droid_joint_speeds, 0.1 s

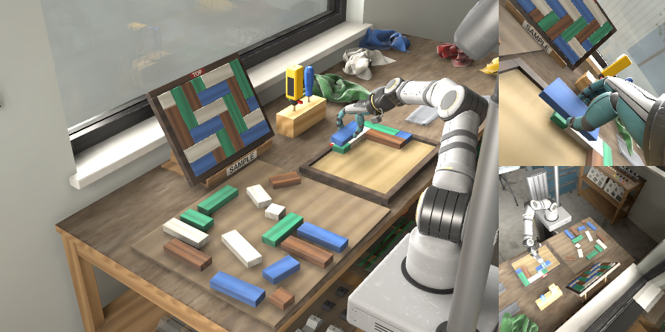R joints 78 53 44 72 12 33 -66, 518 -379 92, 23 -1 -97, 97 1 23, 36, tips 13 14 105, 18 63 105, 4 64 105. Torso joints 481. Base. Camera -294 1040 959, 55 -65 -52, -78 -63 -3

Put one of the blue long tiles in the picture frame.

[0.12, 0.28, 0.05, -0.10, 0.02, -0.05, -0.27, 0.73, 0.000, 0.000, 0.000, 0.000, 0.000, 0.000, 0.000, 0.000, 0.000, 0.000, 0.000, 0.000, 0.00]
